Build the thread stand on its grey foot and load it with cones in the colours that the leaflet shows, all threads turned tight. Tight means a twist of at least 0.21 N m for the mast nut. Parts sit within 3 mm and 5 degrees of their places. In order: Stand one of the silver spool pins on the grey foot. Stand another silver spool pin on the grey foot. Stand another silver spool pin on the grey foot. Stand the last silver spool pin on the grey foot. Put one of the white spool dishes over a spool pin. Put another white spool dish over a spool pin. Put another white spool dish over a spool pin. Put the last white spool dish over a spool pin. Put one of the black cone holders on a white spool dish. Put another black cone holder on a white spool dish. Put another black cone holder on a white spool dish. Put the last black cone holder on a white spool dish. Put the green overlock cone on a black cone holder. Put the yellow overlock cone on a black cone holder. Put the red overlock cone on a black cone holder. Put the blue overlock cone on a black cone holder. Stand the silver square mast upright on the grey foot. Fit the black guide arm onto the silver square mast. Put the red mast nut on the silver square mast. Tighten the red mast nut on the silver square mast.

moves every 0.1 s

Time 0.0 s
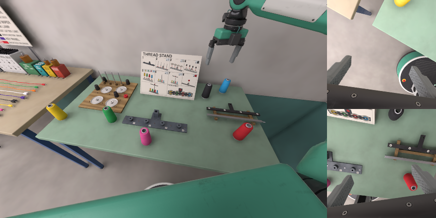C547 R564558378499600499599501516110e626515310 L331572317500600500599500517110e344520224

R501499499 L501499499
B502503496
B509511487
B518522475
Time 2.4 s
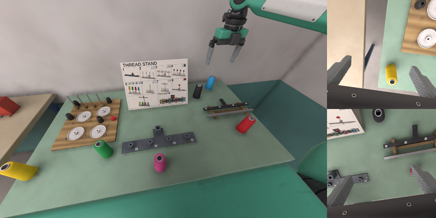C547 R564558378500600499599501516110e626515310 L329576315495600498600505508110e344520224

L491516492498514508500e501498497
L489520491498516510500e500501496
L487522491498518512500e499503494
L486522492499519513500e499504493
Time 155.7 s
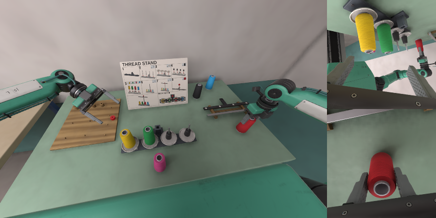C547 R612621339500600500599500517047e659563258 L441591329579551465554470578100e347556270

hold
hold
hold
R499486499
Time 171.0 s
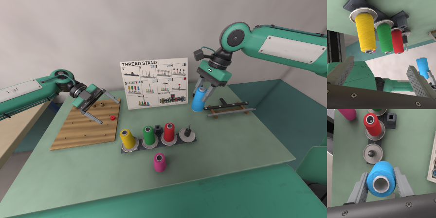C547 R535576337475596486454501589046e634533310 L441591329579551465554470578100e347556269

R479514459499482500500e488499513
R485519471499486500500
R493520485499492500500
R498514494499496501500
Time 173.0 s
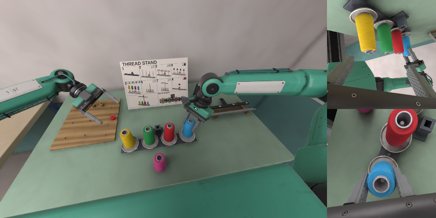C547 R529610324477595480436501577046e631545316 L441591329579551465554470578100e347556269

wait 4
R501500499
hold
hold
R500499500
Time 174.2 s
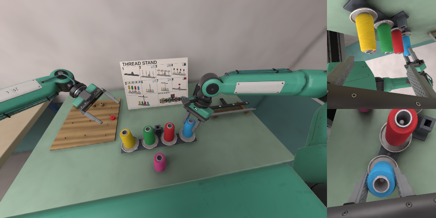C547 R529610325477595480436502577046e631545316 L441591329579551465554470578100e347556269

R501505500
R501507500
R501505499
R500502499
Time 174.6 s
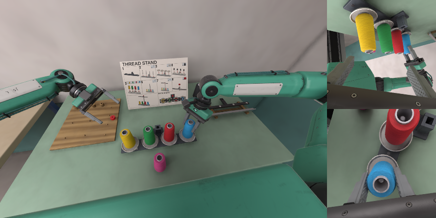C547 R529613325477595480436501577046e631547316 L441591329579551465554470578100e347556269

hold
hold
R500499499
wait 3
R500499499500500500520
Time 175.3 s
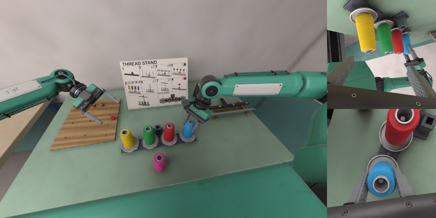C547 R529613325477595480436501577046e631547316 L441591329579551465554470578100e347556269

hold
hold
hold
hold
R501493499
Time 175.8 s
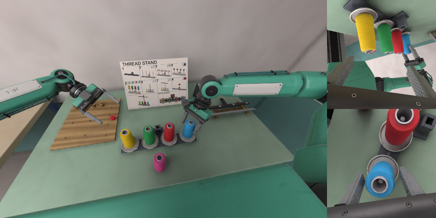C547 R529612325478595479436502577066e631546317 L441591329579551465554470578100e347556269

R501482499
R502475500
R504474501500501501500
R514482506499503502500
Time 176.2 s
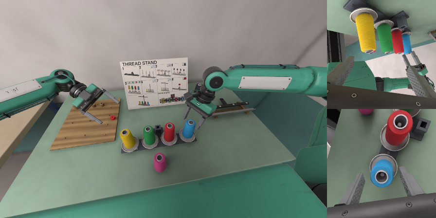C547 R530604325477595480437501577066e633544315 L441591329579551465554470578100e347556269

R527490513498505504500
R537499518497507505500e529510466
R543504522497508506500e528513463
R545507523498508507500e524512463
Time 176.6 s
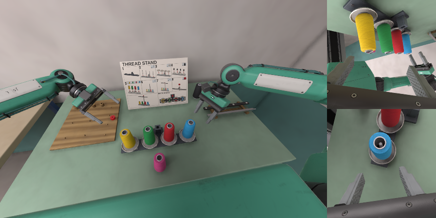C547 R546603334467592479445500584066e643548302 L441591329579551465554470578100e347556269

R546509524498508507500
R546510524498508506500
R545512523497508506462
R544512523497508506500
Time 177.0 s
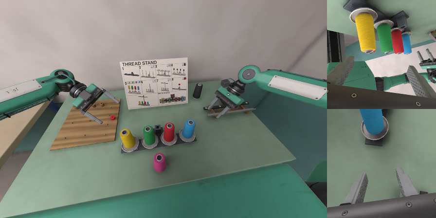C547 R565608344455587480456498590043e651553288 L441591329579551465554470578100e347556270

R544513523497508506500
R544513523498509506500
R545514523498509506500
R545515523498508506500
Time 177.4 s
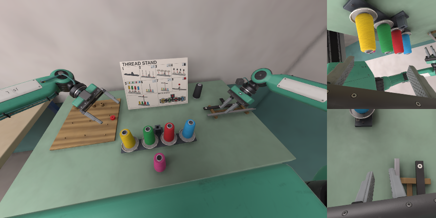C547 R584614354445582483467498595028e654556281 L441591329579551465554470578100e347556270

R544516523497508506500
R542517523497508506500
R541519522498508506500e497501510
R534519518498507505500
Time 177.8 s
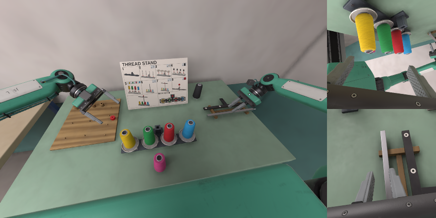C547 R602622364436575486479499598028e653558282 L441592329579551465554470578100e347556269

R523517512499506504500
R512512506499504502500
R504505502
hold
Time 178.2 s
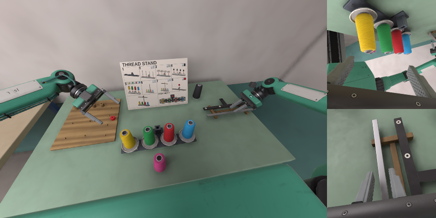C547 R607627367433573488483500599028e652559285 L441592329579551465554470578100e346556269

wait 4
R499498499
hold
hold
R500500499
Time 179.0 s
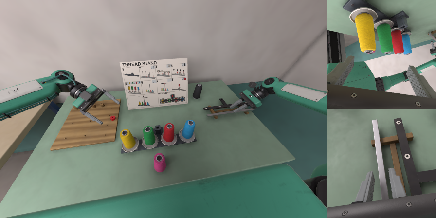C547 R606627367433573488483500599028e652559285 L441592329579551465554470578100e347556270

R502504499
R503509499
R502514499
R500517499
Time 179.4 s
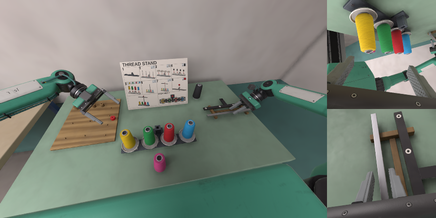C547 R608631367433573488483500599028e652559286 L441592329579551465554470578100e346556270

R499515499
R499512499
R500506500
hold
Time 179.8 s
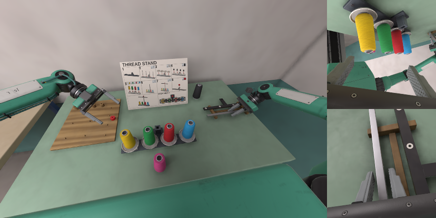C547 R608636367433573488483500599028e651561287 L441592329579551465554470578100e347556269

hold
R499498498500500500472
hold
hold
hold
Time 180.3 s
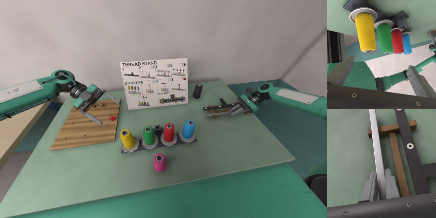C547 R607636367433573488483501599014e651561287 L441592329579551465554470578100e346556269

hold
hold
R497488499499502499500
R493477498498504496500
R484470495495507492500
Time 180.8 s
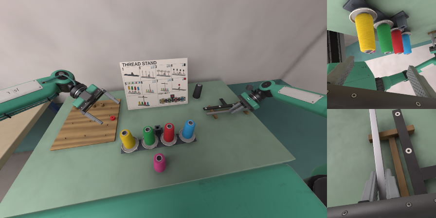C547 R606630366436576489487503599014e652560285 L441592329579551465554470578100e346556269

R474469492493509489500
R467471491491511488500
R464473490491511488500
R463475489491511488500
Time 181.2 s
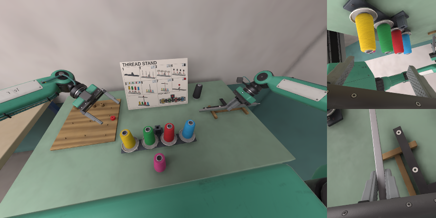C547 R594621363447584488502515599014e653557283 L441592329579551465554470578100e347556270

R462475489490511487500
R462476489490512487500
R462476489490512487500e488483523
R463477488491511488500e485480528
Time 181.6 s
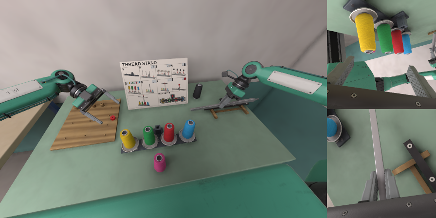C547 R576609358463592483525527593014e650553290 L441591329579551465554470578100e347556269

R462476488491511487500
R461478487490512487500
R461478487490512487500
R461478487490511487500
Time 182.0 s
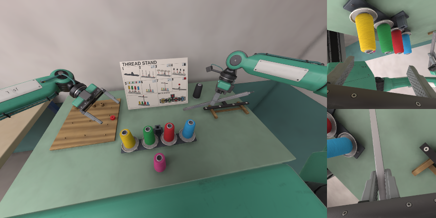C547 R563601354476594477544532584014e642545302 L441591329579551465554470578100e347556269

R461479487490511487500e470477535
R461479487491512488500e467476533
R461479487491512488500e464476532
R461479487491512487500
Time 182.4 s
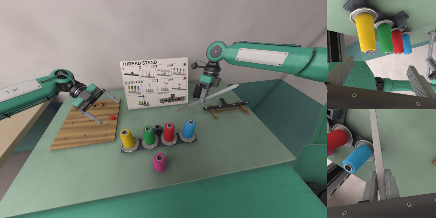C547 R544592348491593465565532569014e629535316 L441591329579551465554470578100e347556269

R460479487490512487500
R459480486490512487500
R460480487491511488500e456482525
R459480486491511488500e454481522
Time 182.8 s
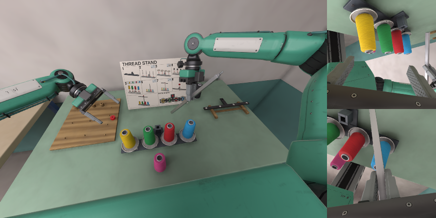C547 R527584343502588453581526553014e612527327 L441591328579551465554470578100e347556269

R459480486491512488500e452482520
R459481486491512487500e452486518
R459482487491511487500e452488515
R458484486490511488500e452490513
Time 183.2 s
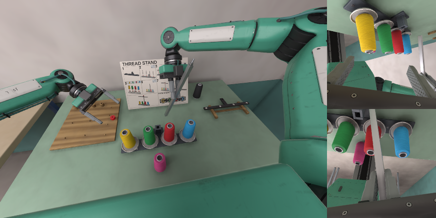C547 R510576338510580441592515536014e592520334 L441591328579551465554470578100e347556269

R459485486491512488500
R460489487491512488500
R464495488492510489500
R476504491494507493500
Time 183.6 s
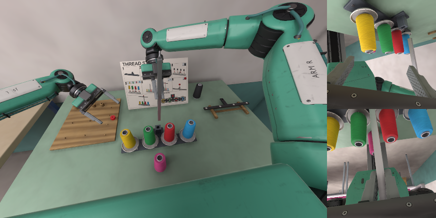C547 R495573333513571430598503521014e574518338 L441591328579551465554470578100e347556269

R488510495497504496500e483505504
R497509498
R500503499500501500500
hold
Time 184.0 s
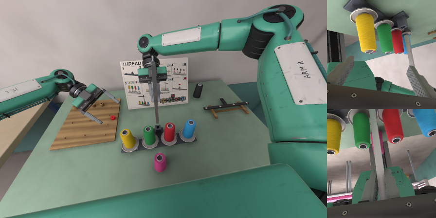C547 R491576332513568428599500517014e570519339 L441591328579551465554470578100e347556269

R502499499500500500500
hold
R501499499
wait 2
R502499499
R503499499
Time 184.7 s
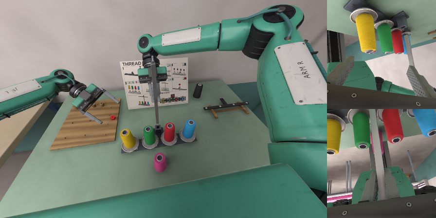C547 R491576332513568428599500517014e570519339 L441591328579551465554470578100e347556269

hold
hold
hold
R501508498
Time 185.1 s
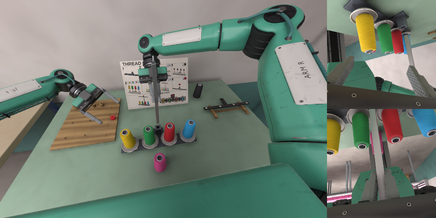C547 R492576332513568428599500517014e570519339 L441591328579551465554470578100e347556269

R502517497
R502520497
R502517497
R501514498
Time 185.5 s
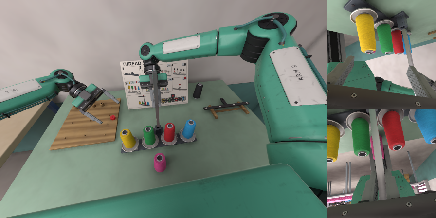C547 R492584331513568428599500517014e570523341 L441591328579551465554470578100e347556269

R501510499e496504502
R501506499
hold
hold
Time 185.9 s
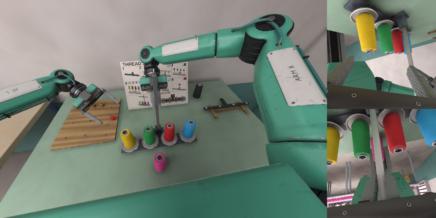C547 R492585331513568428599500517014e570524341 L441591329579551465554470578100e347556270

hold
R502500499
R502495499
R502490499
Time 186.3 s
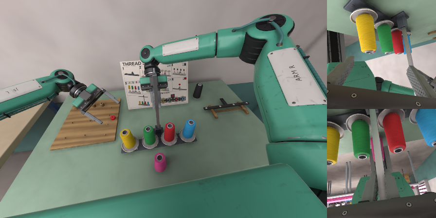C547 R492585331513568428599500517014e570524341 L441591329579551465554470578100e347556269

R501487498
R501491498
hold
R501498500
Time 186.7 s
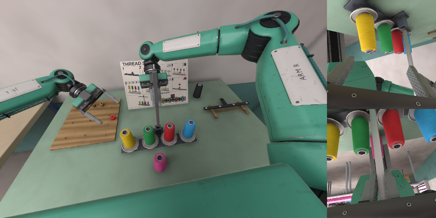C547 R492582331513568428599500517014e571522340 L441591328579551465554470578100e347556269

hold
hold
hold
R500505499500499500500
R500510499
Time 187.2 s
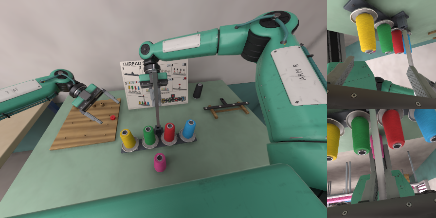C547 R492582331513568428598500518014e570523340 L441591328579551465554470578100e347556269

R501512499500499501500
R501509499
R501505499
R501501499500500500500
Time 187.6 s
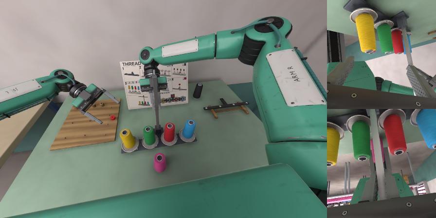C547 R492587331513568428598500519014e570525341 L441591328579551465554470578100e347556269

hold
hold
R501507499e496502501
R501514499
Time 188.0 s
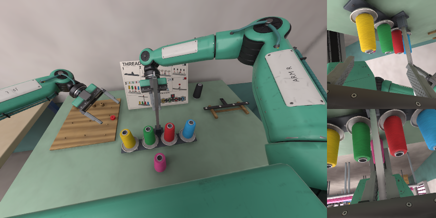C547 R492589331513568428598500519014e569525341 L441591328579551465554470578100e347556269

R501517499
R501515499
R501512499
R501509499
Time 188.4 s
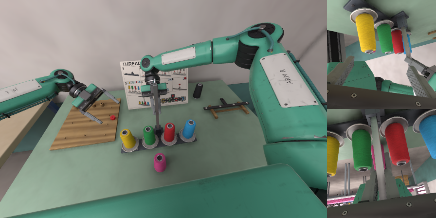C547 R492595331513568428598500519014e569528342 L441591328579551465554470578100e347556269

R501505499
hold
hold
R501499499
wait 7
R501499499500500500518
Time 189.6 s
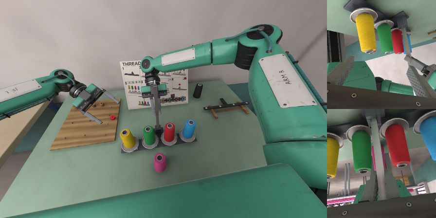C547 R492596331513568428598500518014e569529343 L441591328579551465554470578100e347556269

hold
hold
hold
R501498501 L501500500500500501500
